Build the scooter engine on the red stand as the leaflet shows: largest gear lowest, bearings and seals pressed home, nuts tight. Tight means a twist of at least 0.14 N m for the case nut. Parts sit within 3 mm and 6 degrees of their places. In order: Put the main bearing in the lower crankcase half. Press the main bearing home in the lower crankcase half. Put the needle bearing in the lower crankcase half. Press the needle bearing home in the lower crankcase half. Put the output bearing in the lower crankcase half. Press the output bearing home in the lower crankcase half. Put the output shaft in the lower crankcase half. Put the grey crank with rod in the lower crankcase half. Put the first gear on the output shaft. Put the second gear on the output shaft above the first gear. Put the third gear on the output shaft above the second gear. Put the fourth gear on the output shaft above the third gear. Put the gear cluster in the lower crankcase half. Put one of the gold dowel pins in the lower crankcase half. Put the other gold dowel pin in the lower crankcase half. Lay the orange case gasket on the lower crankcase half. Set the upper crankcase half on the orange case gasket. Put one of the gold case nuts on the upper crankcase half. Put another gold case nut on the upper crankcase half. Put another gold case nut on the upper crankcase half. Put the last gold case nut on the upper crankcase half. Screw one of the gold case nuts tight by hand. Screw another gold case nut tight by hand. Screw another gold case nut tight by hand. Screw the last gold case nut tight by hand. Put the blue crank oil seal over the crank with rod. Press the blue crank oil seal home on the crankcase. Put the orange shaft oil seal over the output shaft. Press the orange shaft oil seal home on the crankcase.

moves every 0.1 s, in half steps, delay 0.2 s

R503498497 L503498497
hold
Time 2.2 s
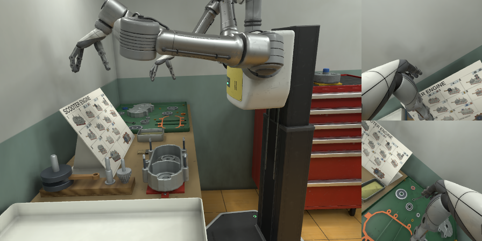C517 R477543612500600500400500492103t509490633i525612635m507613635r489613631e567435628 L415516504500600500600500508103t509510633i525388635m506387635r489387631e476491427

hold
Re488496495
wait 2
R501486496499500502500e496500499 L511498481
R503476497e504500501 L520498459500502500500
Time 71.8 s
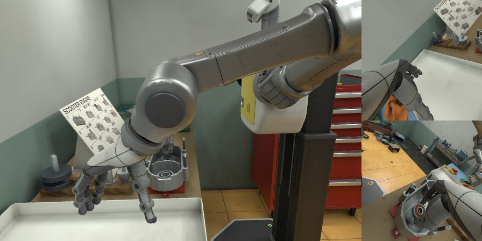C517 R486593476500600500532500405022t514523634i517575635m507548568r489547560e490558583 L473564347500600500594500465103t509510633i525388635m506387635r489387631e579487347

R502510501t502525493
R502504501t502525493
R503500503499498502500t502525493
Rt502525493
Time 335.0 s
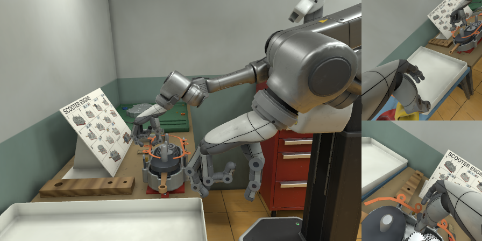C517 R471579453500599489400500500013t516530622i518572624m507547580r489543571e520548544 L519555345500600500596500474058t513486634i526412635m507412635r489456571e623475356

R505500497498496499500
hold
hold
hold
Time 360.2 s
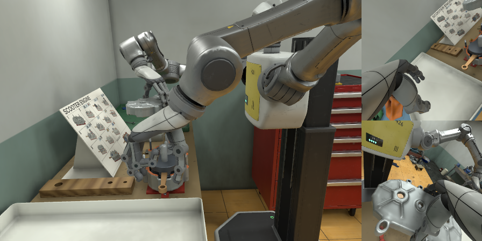C517 R478551490502600500575498433103t509489632i526615632m507617635r490620628e488531581 L489555360500600500596500474058t513486634i526412635m507412635r489456571e593475371

R523528428497460500500t498561494e503496402
R522528432499460502500t498561494e506476405
R522528435499462502500t498561494e511462409
R521526439497466500500t498561494e515456412 Le494504495
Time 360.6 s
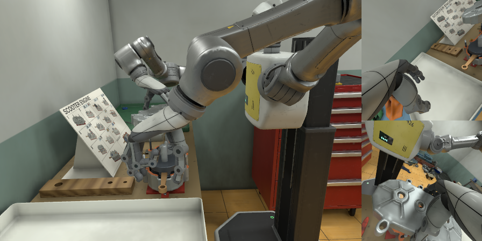C517 R482559472503600500592497461103t509489632i526614632m507617635r490620628e488530556 L489555360500600500596500474058t513486634i526412635m507412635r489456571e593475371

R519524445497468500500t498560494r500481504e518456415 Le495510496
R513526461499476502500t498561494e518468434
R508522475499484502500t498560494i497461503e514478451
R505528491t498561494e507498474
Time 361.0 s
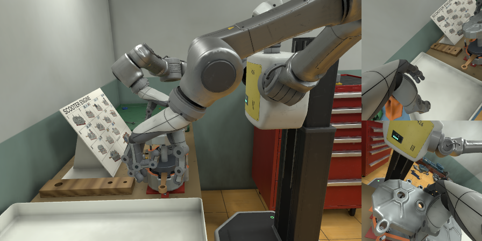C517 R486566460503600500599497484103t509489632i526615632m507617635r489619628e491522540 L489555360500600500596500474058t513486634i526412635m507412635r489456571e593475371

R503530500t498561494e502510489
R502526504t498561494
R503518503t498561494
Rt498561494m500469500
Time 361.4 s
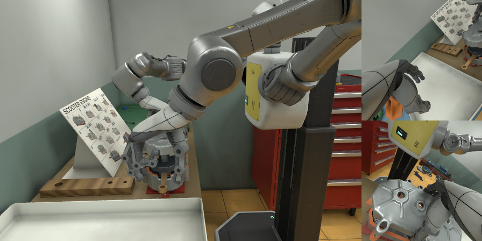C517 R486573459503600500599497487103t509489632i526614632m507617635r489619628e492524538 L489555361500600500596500474058t513486634i526412635m507412635r489456571e593476371

Rt498561494
R503494503t498561494
Rt498561494
Rt498561494
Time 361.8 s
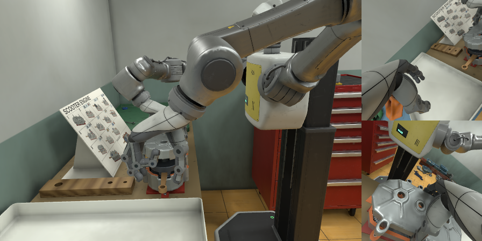C517 R486575458503600500599497486103t509489632i526614632m507616635r489619628e492525538 L489555360500600500596500474058t513486634i526412635m507412635r489456571e593475371

Rt498561494
Rt498561494
Rt498561494i497462504r501481504
Rt498561494
Rt498561494
Rt498561494
Rt498561494
R505494504t498561494
R503494505t498561494
Rt498561494
Rt498561494
Rt498561494
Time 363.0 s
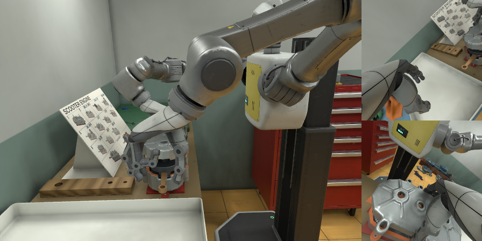C517 R486575459503600500599497486103t509489632i525615632m507617635r489619628e492525538 L489555361500600500596500474058t513486634i526412635m507412635r489456571e593475371

Rt498561494
R503494503500498500500t498561494
R500494503t498561494
R500498503502498501500t498561494
R500502503t498561494
R503504503t498561494
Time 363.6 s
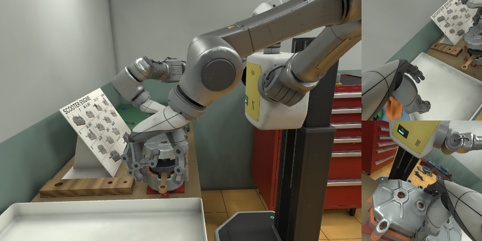C517 R486575459503600500599497487103t509489632i525615632m507617635r489619628e492525537 L489555360500600500596500474058t513486634i526412635m507412635r489456571e593475371

R503504503t498561494
R503506503t498561494
R503506503t498561494
R503504503t498561494m500470501
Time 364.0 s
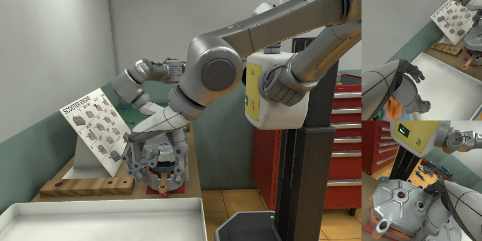C517 R486577459503600501599497488103t509489632i525615632m507617635r489619628e492526537 L489555360500600500596500474058t513486634i526412635m507412635r489456571e593475371

R503504503t498561494
R503504503t498561494
R503504503t498561494
R503504503t498561494
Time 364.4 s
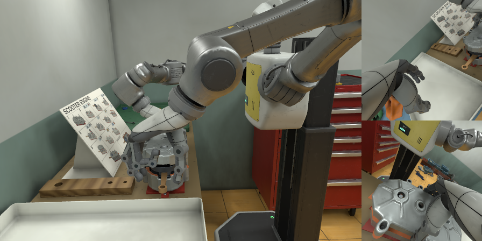C517 R486580459503600501599497488103t509489632i525615632m507617635r489619628e492528537 L489555360500600500596500474058t513486634i526412635m507412635r489456571e593475371

R503506503t498561494
R503506503t498561494
R503506503t498561494i498462504
R503504503t498561494
